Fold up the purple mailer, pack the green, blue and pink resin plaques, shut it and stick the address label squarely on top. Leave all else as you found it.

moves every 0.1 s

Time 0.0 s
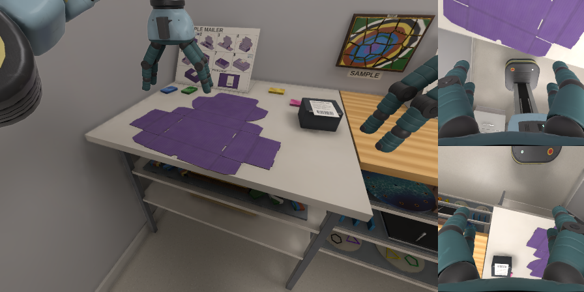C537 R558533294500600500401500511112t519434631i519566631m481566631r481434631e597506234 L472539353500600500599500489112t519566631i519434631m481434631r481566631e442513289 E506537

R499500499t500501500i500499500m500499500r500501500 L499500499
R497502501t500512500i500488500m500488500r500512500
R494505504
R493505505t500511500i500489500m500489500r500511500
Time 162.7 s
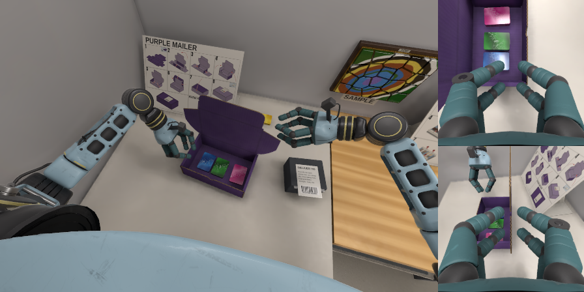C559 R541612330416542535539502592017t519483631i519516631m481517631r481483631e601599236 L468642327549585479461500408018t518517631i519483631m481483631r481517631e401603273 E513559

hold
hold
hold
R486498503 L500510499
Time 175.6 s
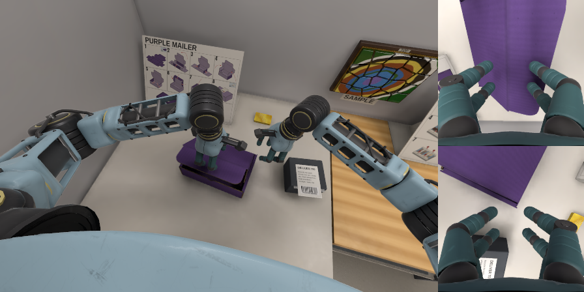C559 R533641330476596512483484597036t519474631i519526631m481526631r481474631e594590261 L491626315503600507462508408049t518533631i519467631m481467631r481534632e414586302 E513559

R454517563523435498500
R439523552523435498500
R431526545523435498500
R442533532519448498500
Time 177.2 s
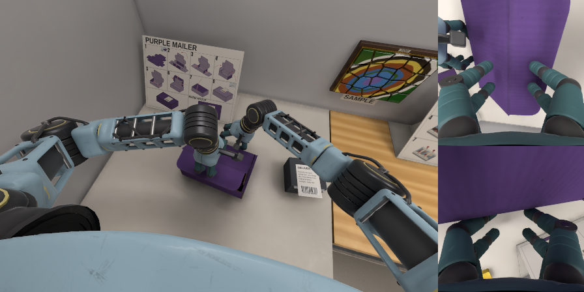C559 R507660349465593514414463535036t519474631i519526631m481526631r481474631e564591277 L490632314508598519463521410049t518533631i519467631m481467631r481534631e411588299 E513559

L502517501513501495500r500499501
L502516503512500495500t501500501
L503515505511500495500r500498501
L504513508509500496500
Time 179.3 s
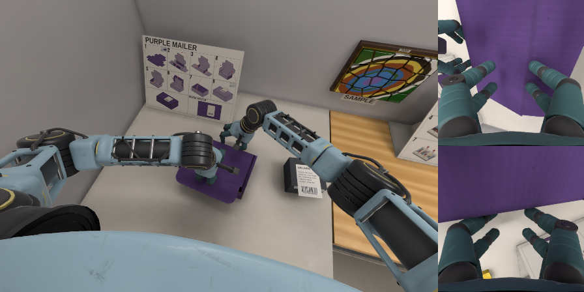C559 R507661349465593514414463535035t519475631i519526631m481526631r481474631e564591276 L490641313511596527463530412045t519532631i519471631m481470631r481532631e408591295 E513559

L498466492484501507500i500498500
L498466492484501507500
L499471493487501506500t500501500i500497500m500498500r500502500
hold
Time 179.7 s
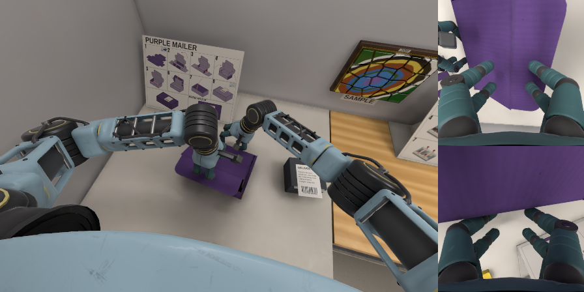C559 R507661349465593514414463535036t518474631i519526631m481526631r481474631e564591276 L489631311505599510461511409047t519532631i519469631m481469631r481531632e411588299 E513559

L500491497496500502500m500498500
L500497498
hold
hold
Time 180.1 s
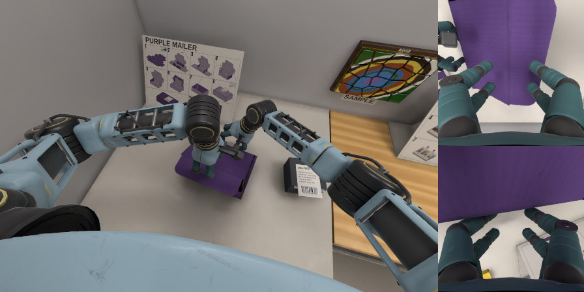C559 R507661349465593514414463535036t518474631i519526631m481526631r481474631e564591276 L489629310503600507461508408049t519533631i519467631m481467631r481533631e413587300 E513559

L494501484497500501500
L487503468494500502500
L481505456492500504500
L479505451492500504500
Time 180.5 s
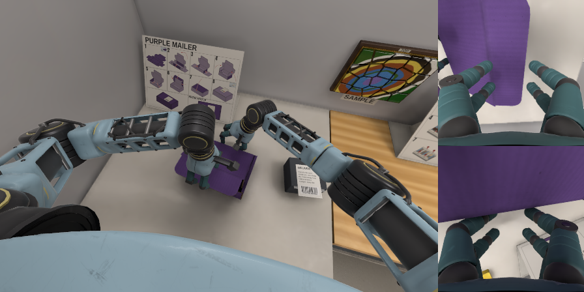C559 R507661348465593514414462535036t518474631i519526631m481526631r481474631e564591276 L485630301501600501461501408049t519533631i519467631m481467631r481533631e410588298 E513559

L479505451491500504500
L480507453491500504500e487503489
L485517464491500504500
L491528477492500504500
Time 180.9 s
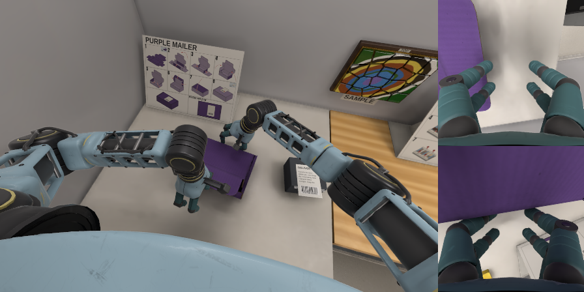C559 R507660349465593514414463535036t518474631i519526631m481526631r481474631e564591276 L479634287497600491461491408049t519533631i519467631m481467631r481533631e406590294 E513559

L497537491496500502500
L501539501502500499500
L504535507507500497500
L505530511510500496500
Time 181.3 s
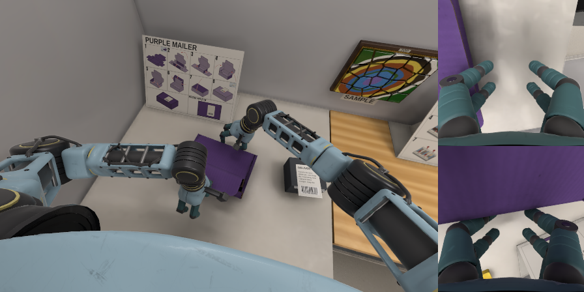C559 R507660349465593514414463535036t518474631i519526631m481526631r481474631e564591276 L479646287497600493461492408048t519533631i519468631m481468631r481533631e404593291 E513559

R500499498i500499500 L507524515511500495500
L508520518512500495500m500498500
L509514520513500494500m500497500
Rt501501500 L510510520514500494500i500496501
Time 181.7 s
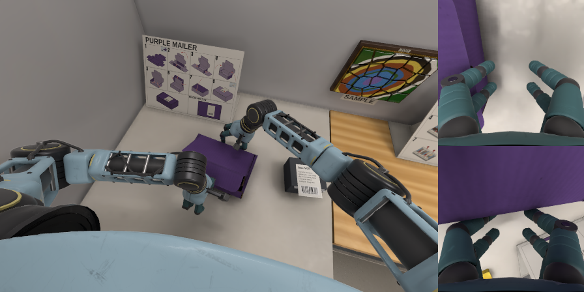C559 R507660349465593514414462535036t518473631i519526631m481526631r481474631e564591276 L481653293503600507461507408047t519533631i519470631m481469631r481533631e404594289 E513559

L510508520518500492500i500495501m500496501
L509507518521500491500
L506504512517500492500i500495500m500496500
L503502506m500496500
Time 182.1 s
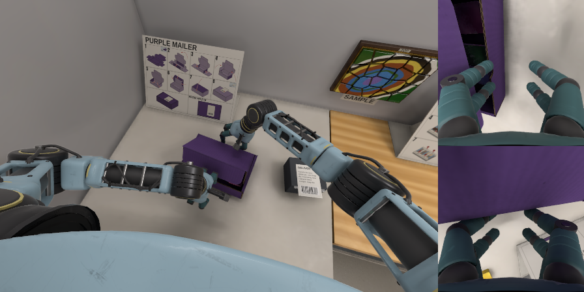C559 R507660349465593514414462535036t519474631i519526631m481526631r481474631e564591276 L484655299512596527462529412049t519533631i519467631m481467631r481533631e402594287 E513559

Li500496500
L501500500501500500500
hold
Li500497500
hold
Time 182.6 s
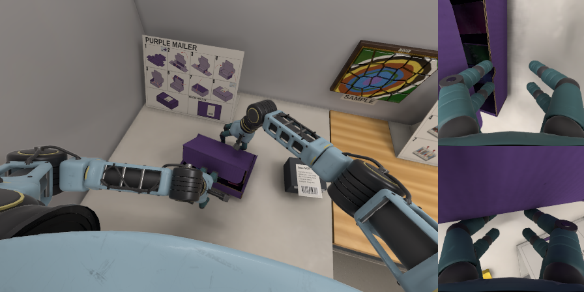C559 R507660349465593514414462535036t519474631i519526631m481526631r481474631e564591276 L484655300512595529463531413050t519533631i519466631m481466631r481533631e401594286 E513559

Rt500501500 L499497496496500502500m500499500
L496494489491501504500
L493490483486501506500
L491488480483501508500e503494509
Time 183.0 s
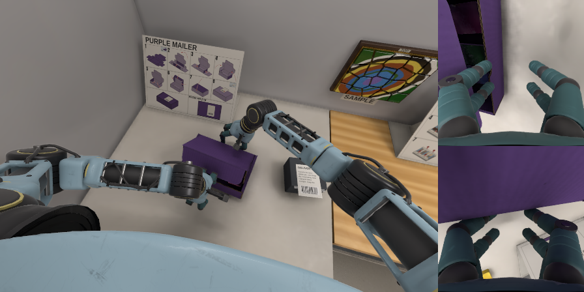C559 R507660349465593514414462535036t519474631i519526631m481526631r481474631e564591276 L483653297510597522461524411051t519533631i519465631m481465631r481533631e402594287 E513559

L491484480482501508500i500499500m500500499
L492478482482501508500
L493472483482500508500i500500499m500501500
L494469483482500508500i500501500m500501500
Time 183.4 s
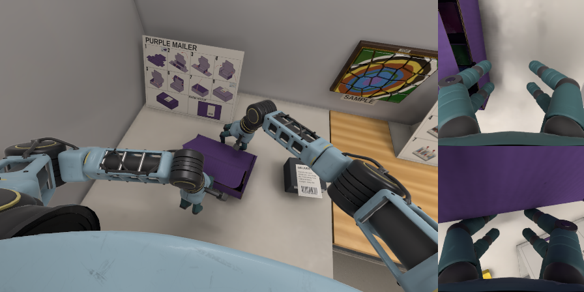C559 R507661349465593514414462535036t519474631i519526631m481526631r481474631e564591276 L480647291502600503460503409051t519533631i519465631m481466631r481533631e403592290 E513559

L496463488482500508500
L500454496483501508500i500501500e517488523
Rt500499500i500500501 L505452508i500501500e518477530
L511459521497501502500e516471531
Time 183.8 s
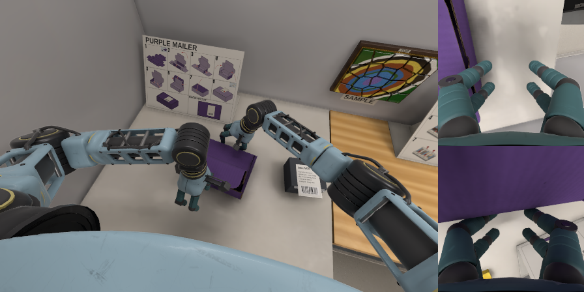C559 R507661349465593514414463535035t519474631i519526631m481526631r481474631e564591276 L479634289494599485460484410050t519533631i519466631m481466631r481533631e407589296 E513559

L515474531506500498500e511475523
Ri500500499 L517490536514500494500
Ri500500499 L518500538519500491500
L519504540522500490500
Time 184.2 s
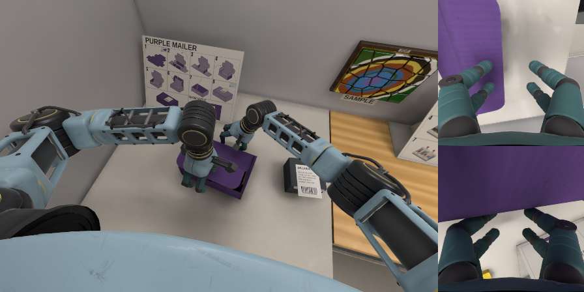C559 R507661348465593514414462535036t519474631i519526631m481526631r481474631e564591276 L484629301498600496459496409050t519533631i519466631m481466631r481533631e409582302 E513559

L516503533519500491500
L510502521513500495500
hold
hold
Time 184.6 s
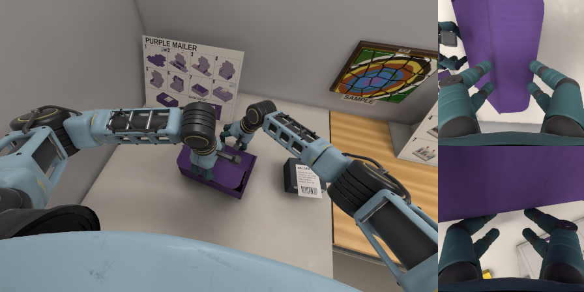C559 R507661348465593514414463535036t519474631i519526631m481526631r481474631e564591276 L488630310505599513460514410050t519533631i519466631m481466631r481533631e409582302 E513559

hold
hold
R500499498500501500500 L499509497502500499500
R500499497500503500500 L498519496505500497500
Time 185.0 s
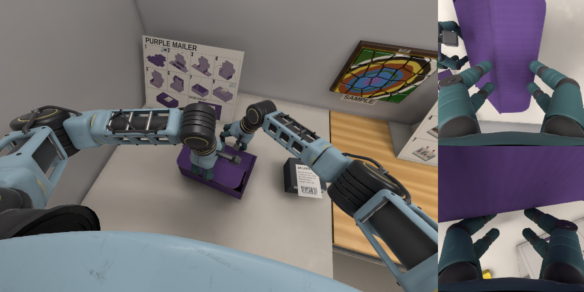C559 R507661348465593514414463536036t519474631i519526631m481526631r481474631e564591276 L488630310506599514460515410050t519533631i519466631m481466631r481533631e409582302 E513559

L496524494513500494500
R500499497 L496523493521500490500
Rt500501500 L498519495527500488500
L500516498527501488500
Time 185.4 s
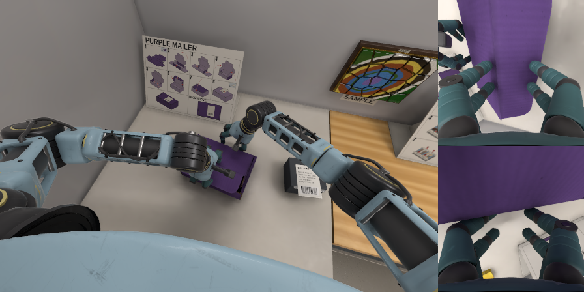C559 R507661348466593515415463538036t519473631i519526631m481526631r481474631e564592276 L487638309514593533462536414051t519533631i519466631m481466631r481533631e403585296 E513559

L503513503521501491500
L505512508513501494500
L507512513504500498500e504502502
L508512515e507501506
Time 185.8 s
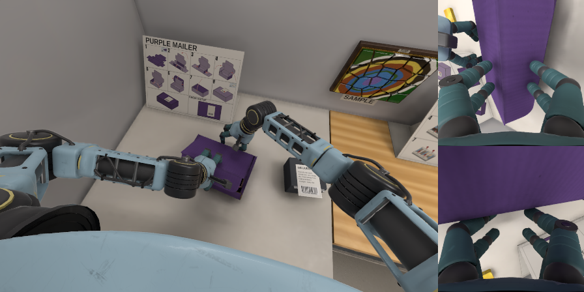C559 R507661348466593515415463537036t519474631i519526631m481526631r481474631e564592276 L488642312522585549465553423051t519534631i519466631m481466631r481534631e401588293 E513559

L506514510500500500500r500499499
L503515504503500498500t500499499r500498499
L500515498505500498500
L499513496
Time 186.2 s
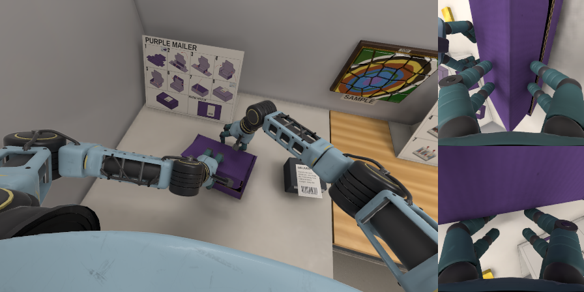C559 R507660348466593515415463537036t519474631i519526631m481526631r481474631e564591276 L490647314523584550466555424051t519534631i519466631m481466631r481534631e402589292 E513559

L499509496503500499500t499498500
Rt500501499 Lr500498500
hold
hold
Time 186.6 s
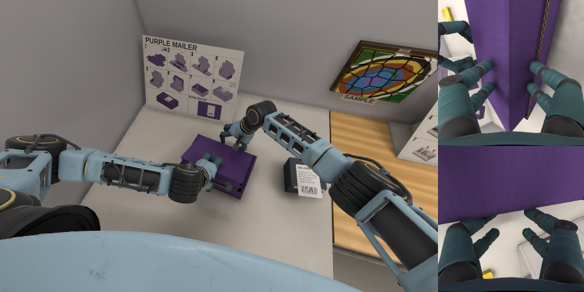C559 R507660348466593515415463537036t518474631i519526631m481526631r481474631e565591276 L489649313523582552466557425051t518533631i519466631m481466631r481533630e402590291 E513559

hold
L500503502489500505500t501499501r500498501
Rt500501500 L500506502478500511500
R501499499i500500501 L500506502469500514500r500498501
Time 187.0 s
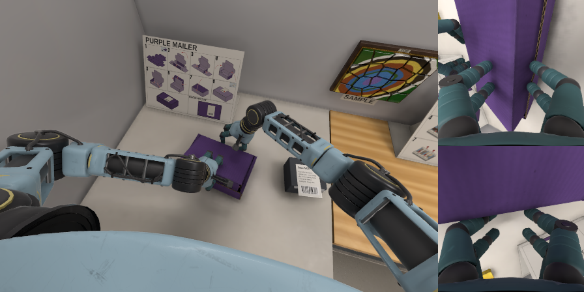C559 R507660348466593515415463537035t518474631i519526631m481526631r481474631e565592276 L489650314518590540463544418050t519533631i519467631m481467631r481533631e403589293 E513559

R501500500 L501505499467500515500
Rt500500501 L501505498469500514500m500500501r500500499e525495519
R501499500 L501507497473500512500r500501500e524497516
Ri500500499 L501509497481500508500t500501500
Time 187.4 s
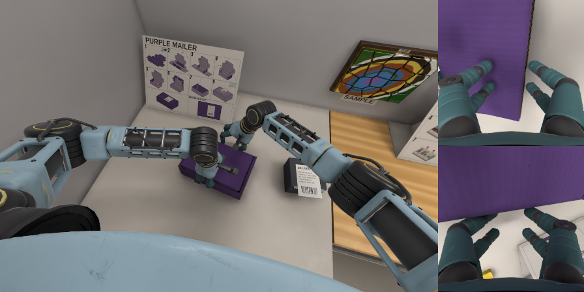C559 R507661348466593515415463538036t518474631i519526632m481526631r481474631e564591276 L488653312503600508459509409050t519532632i519466631m481466631r481532631e411588299 E513559

R501499499 L501509497488500505500r500501500
L500507497
L500504498497500501500m500502500
hold
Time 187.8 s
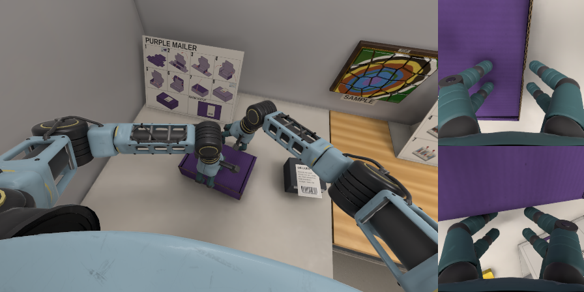C559 R507661349466593515415463538035t518474632i519526631m481526631r481474631e564591276 L488655312500600501459501409050t519533632i519466631m481465631r481533631e414588301 E513559

Lm500503500
Lm500504500
Li500501500
R501496501 L500495498m500504500
R503490504 L500482498m500505501
R503477505 L499475502500507497500t500495499i500505500m500506500r500495500
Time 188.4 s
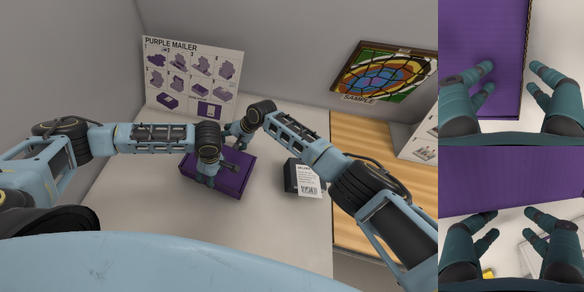C559 R507660349466593515415463538036t518474632i519526631m481526631r481474631e564591276 L488653312500600500459500409050t519533632i519467631m481468631r481533631e413588300 E513559

R503460504e513486507 L499477509502520492500m500505500
R509457492503504502500t500506499i500496500m500495500r500505500 L497486514503531488500t500495500i500505500m500505500r500495500
R520467472509511505500 L497492516504535486500t500499500i500501500m500502500r500498500
R531481453514518508500i500496500m500495500r500505500 L498494517504535485500t500493499i500511498m500511498r500489498
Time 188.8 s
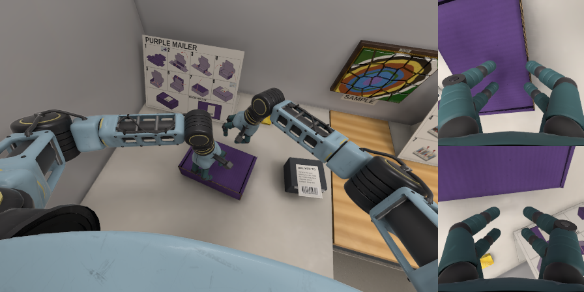C559 R510648348465592520417460540029t518478631i519524631m481523631r481477631e574589275 L488647316512599501436508424040t519528631i519472631m481473631r481528631e408583300 E513559

R539489438519523511500t500501500i500499500m500498500r500501500 L499494517505536484500t500498500i500502500m500501500r500498500
R543491429521526513500t500505499i500493498m500492498r500508498 L498493518505539484500t500494499i500509498m500510498r500491498
R544491425522528514500t500500501i500498500m500499500r500501500 L497493520505541483500t500502501i500497501m500496501r500503501
R544491425523528514500t500503499i500494499m500493498r500507498 L496494521505542482500
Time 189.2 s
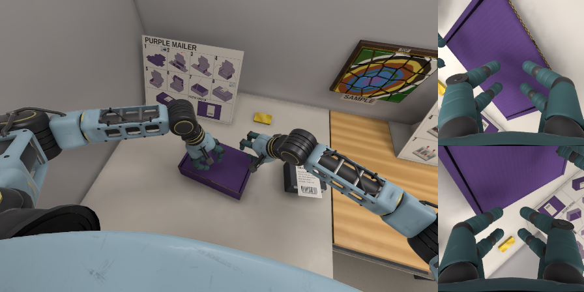C559 R523644328464579550437440550021t518482630i519519630m481518630r481482630e599595249 L487645322529596497413525458029t519523630i519478630m481479630r481522630e400579298 E513559

R544491426523528514500t500498501i500501501m500503501r500498501 L496494522505542482500i500496501
R544491427524528514500 L497494522505541482500r500502500
R545493427524528513500m500504501 L497494522505541482500m500499500
R546497430524528513500t500499500 L498494521505542482500e513502508
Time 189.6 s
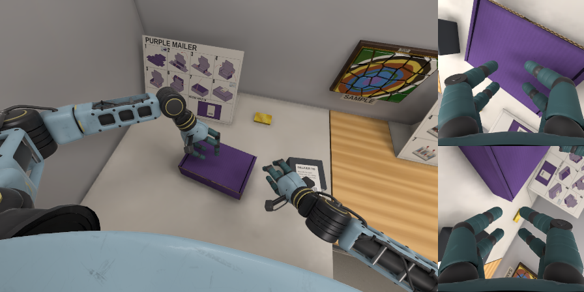C559 R539641306475557578465420548023t518480631i519520631m481519631r481481631e609591214 L487643330544588484411545503036t519526631i519474631m481474631r481526631e400579298 E513559

R550509439524528512500e492476427 L498494521506542482500e518503512
R554523449524528513500e485489447 L498494520506540483500
R558538462525528513500e478508466 L499496514504528488500
R556544471524526513500 L500497508502516493500
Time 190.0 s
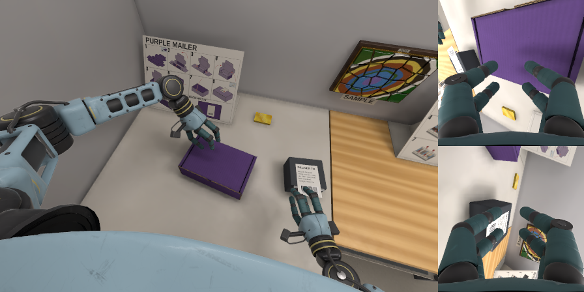C559 R558646289497532595490406532024t518480631i519520631m481520631r481480631e606586194 L486641336549580467431559542036t519526631i519474631m481474631r481526631e406580302 E513559

R539534481517519509500
R520519489
R506507495503504501500
hold
